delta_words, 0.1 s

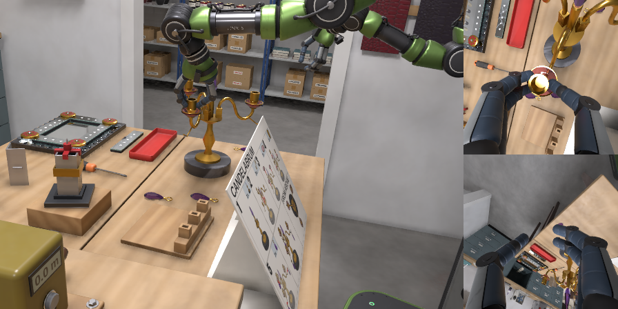R 287 288 1530, -36 91 19, 43 35 -83, 38, tips 0 -28 146, 12 27 146, -12 27 146. L -78 349 1149, -15 90 40, 98 19 -5, 20, tips 0 19 144, 12 -19 146, -12 -17 146. Base. Camera 602, 3 39 92, 100 -9 0

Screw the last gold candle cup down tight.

R right 1 tipaway 0 close 1t500501500i500500500m500500500 L right 2 tipnear 1 close 15t500493498i500508498m500506498 B500500500
